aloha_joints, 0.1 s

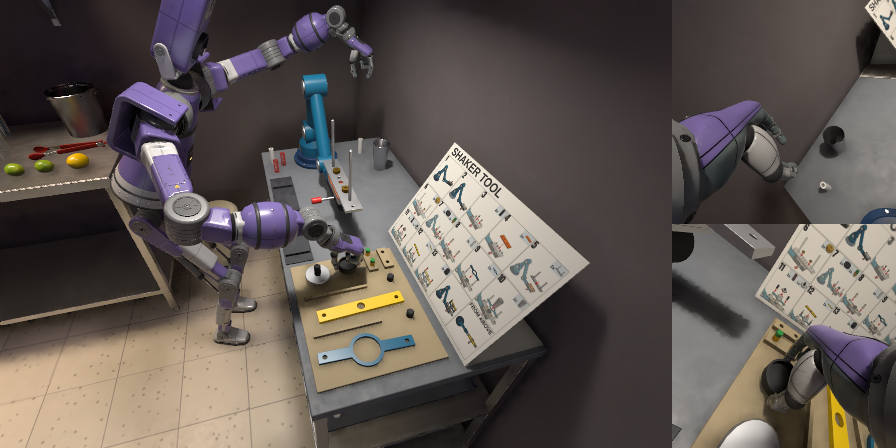R joints 83 61 -72 83 70 -40 9, 582 -341 38, 0 0 -100, 97 25 0, 35, tips 15 11 125, 15 78 125, 6 44 67, -10 40 59. L joints 119 49 -60 60 77 -82 -3, 645 372 361, 0 0 -100, -98 18 0, 20, tips 16 -22 124, 15 -72 126, 6 -43 74, -10 -40 66. Torso joints 432. Base. Camera 557 -1034 796, -1 76 -65, 100 1 -1
[2.083, 0.855, -1.054, 1.042, 1.336, -1.425, -0.051, 0.21, 0.016, -0.022, 0.124, 0.015, -0.072, 0.126, 0.006, -0.043, 0.074, -0.010, -0.040, 0.066, 1.440, 1.071, -1.263, 1.446, 1.222, -0.693, 0.165, 0.36, 0.015, 0.011, 0.125, 0.015, 0.078, 0.125, 0.006, 0.044, 0.067, -0.010, 0.040, 0.059, 0.432, 0.000, 0.000, 0.000]

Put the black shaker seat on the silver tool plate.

[2.079, 0.856, -1.054, 1.044, 1.336, -1.423, -0.051, 0.21, 0.016, -0.022, 0.124, 0.015, -0.072, 0.125, 0.006, -0.043, 0.074, -0.010, -0.041, 0.065, 1.502, 1.137, -1.280, 1.594, 1.185, -0.765, 0.274, 0.20, 0.016, 0.030, 0.122, 0.017, 0.060, 0.122, 0.006, 0.043, 0.065, -0.010, 0.041, 0.057, 0.433, 0.000, 0.000, 0.000]
